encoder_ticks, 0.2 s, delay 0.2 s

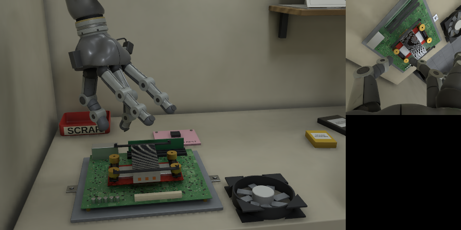R joints -43 66 -61 64 17 111 138, 670 188 139, -24 1 -97, -97 7 24, 41, tips 0 -39 176, 30 125 157, 0 25 178, -30 121 160. Torso joints 764. Base. Camera 202 707 398, 50 -80 -34, -85 -53 0
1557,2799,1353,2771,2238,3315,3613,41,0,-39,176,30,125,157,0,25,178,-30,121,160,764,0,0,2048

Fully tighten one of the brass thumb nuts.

1600,2829,1369,2705,2225,3375,3640,30,0,-29,176,30,125,157,0,24,178,-30,125,157,764,0,0,2048
